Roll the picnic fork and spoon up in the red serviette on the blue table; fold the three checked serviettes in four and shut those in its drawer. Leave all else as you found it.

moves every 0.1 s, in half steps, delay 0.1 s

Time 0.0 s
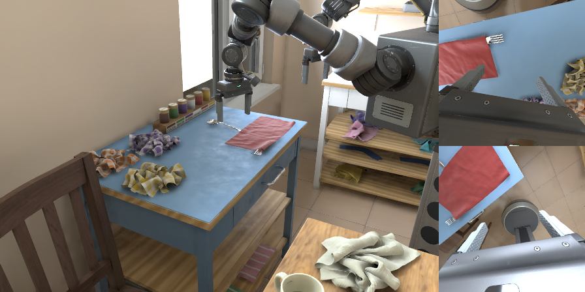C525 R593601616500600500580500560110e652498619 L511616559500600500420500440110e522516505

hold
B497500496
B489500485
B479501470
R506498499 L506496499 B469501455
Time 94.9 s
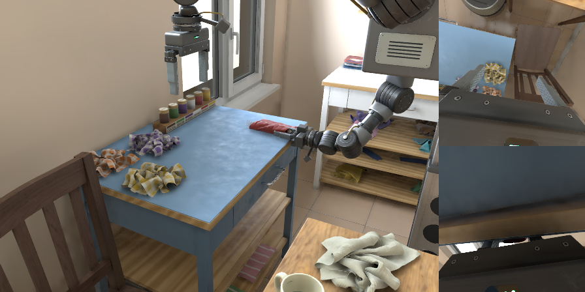C525 R558650609417500556444504417045e657605579 L481562469500600500448500414110e512463423

hold
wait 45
R502500500500500500492
hold
hold
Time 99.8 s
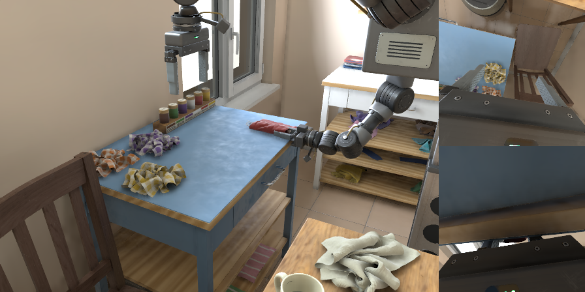C525 R558650609417500556444504417045e657605579 L481562469500600500448500414110e512463423

hold
R500500502500500500497
hold
R500500500500500500495
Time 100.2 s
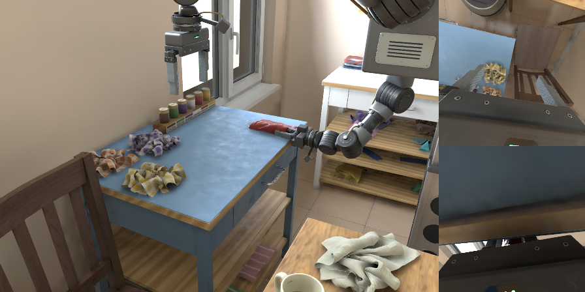C525 R558650609417500556444504417034e657605579 L481562469500600500448500414110e512463423

R500500500
R500500500500500500497
hold
R500500500500500500494
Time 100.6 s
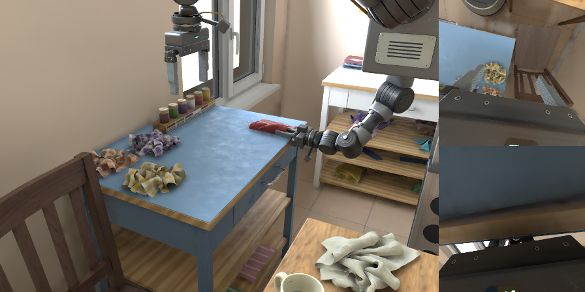C525 R558651609417500556444504417026e657605579 L481562469500600500448500414110e512463423

hold
hold
hold
R500498500500500500490
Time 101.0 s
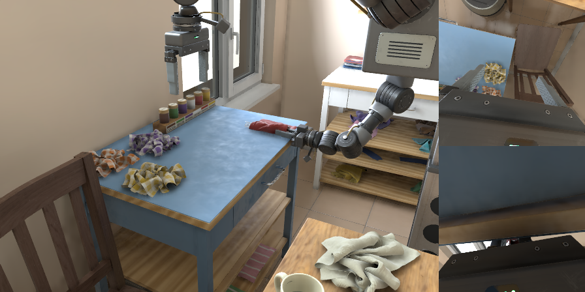C525 R558651609417500556444504417021e657605579 L481562469500600500448500414110e512463423

R500498500502500500490
R502500502502500500492
R500500500500500500492
R500500500500500500492
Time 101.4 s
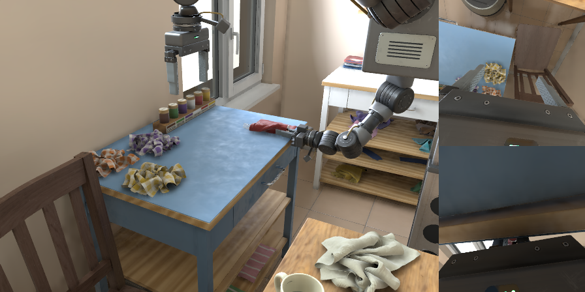C525 R558650609417500556444504417016e657605579 L481562469500600500448500414110e512463423

hold
hold
hold
R500502500498500500494
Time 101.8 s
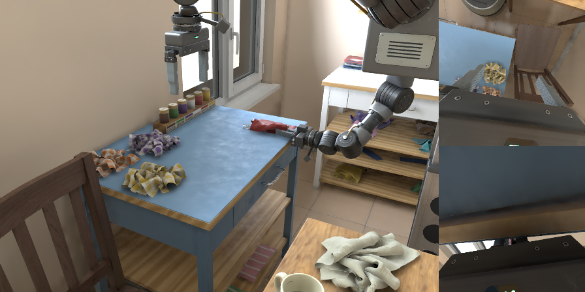C525 R558650609417499556444504417009e657605579 L481562469500600500448500414110e512463423

hold
hold
R502500502
hold
hold
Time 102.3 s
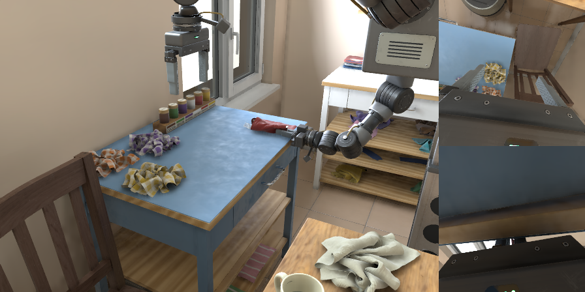C525 R558650609417500556444504417009e657605579 L481562469500600500448500414110e512463423

hold
R500498502487500508500
R503494504474500516500
R503492506469500521500
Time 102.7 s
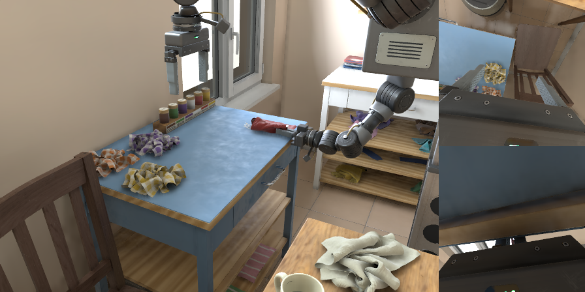C525 R558650609417500556444496417008e657605579 L481563469500600500448500414110e512463423

R503492504469500521500
R501490504469500521500
R501490504469500521500
R503492504471500521500
